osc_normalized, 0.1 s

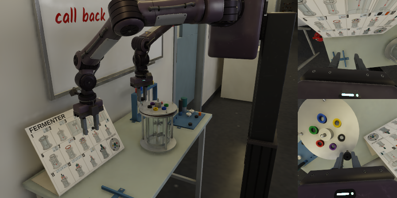R 480 -15 258, 0 0 -100, 56 83 0, 24. L 537 349 239, 0 0 -100, -29 -96 0, 44. Base. Camera -51 1050 691, 39 -85 -34, -91 -41 -2

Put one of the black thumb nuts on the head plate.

[-0.002, -0.001, -0.028, 0.000, 0.000, 0.000, 0.99, 0.000, 0.000, 0.000, 0.000, 0.000, 0.000, 0.19, 0.000, 0.000, 0.000]
